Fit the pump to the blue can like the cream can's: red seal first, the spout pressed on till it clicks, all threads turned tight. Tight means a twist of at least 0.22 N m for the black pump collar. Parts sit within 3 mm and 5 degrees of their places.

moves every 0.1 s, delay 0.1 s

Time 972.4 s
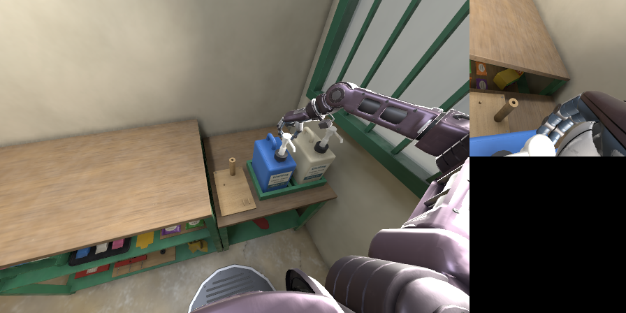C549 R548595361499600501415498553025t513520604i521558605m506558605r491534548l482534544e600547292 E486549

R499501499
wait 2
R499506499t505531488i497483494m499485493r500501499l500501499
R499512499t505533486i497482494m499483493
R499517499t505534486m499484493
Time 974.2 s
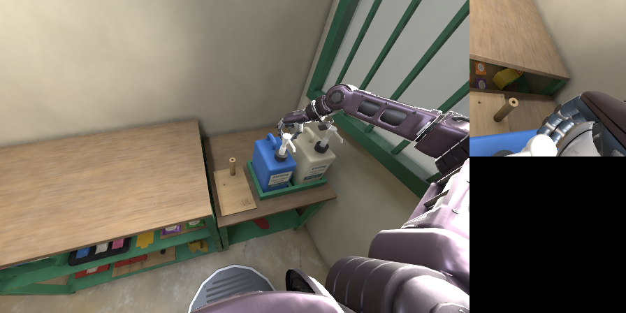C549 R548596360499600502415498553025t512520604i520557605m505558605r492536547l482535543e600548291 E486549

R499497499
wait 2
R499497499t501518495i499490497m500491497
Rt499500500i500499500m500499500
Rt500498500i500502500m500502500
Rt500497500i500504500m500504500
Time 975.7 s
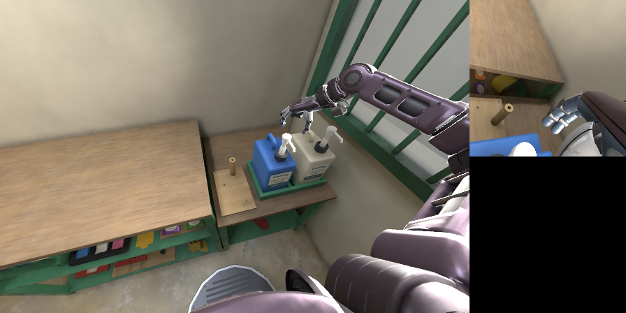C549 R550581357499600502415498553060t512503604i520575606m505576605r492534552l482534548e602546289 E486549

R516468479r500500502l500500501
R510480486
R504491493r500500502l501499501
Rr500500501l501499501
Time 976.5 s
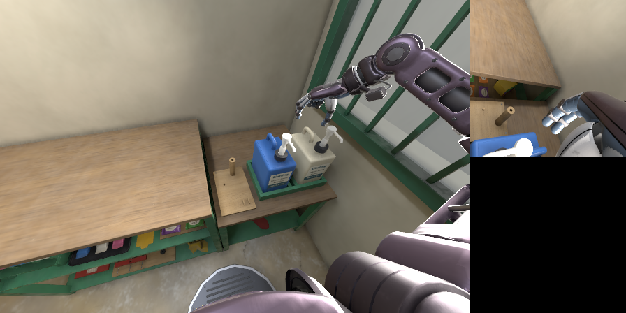C549 R556569350499600502415498553060t512503604i520575606m505576605r492534555l482533550e606546282 E486549

hold
hold
hold
hold
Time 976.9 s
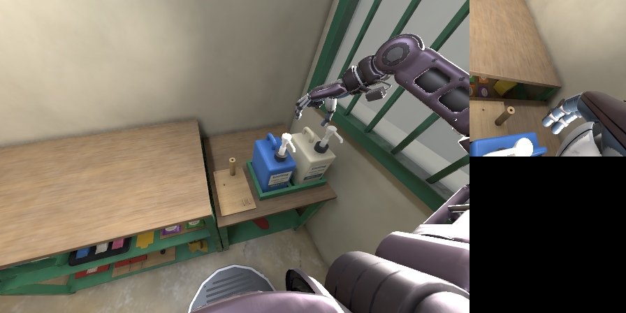C549 R556569350499600502415498553060t512503604i520575606m505576605r492534555l482533550e606546282 E486549

done
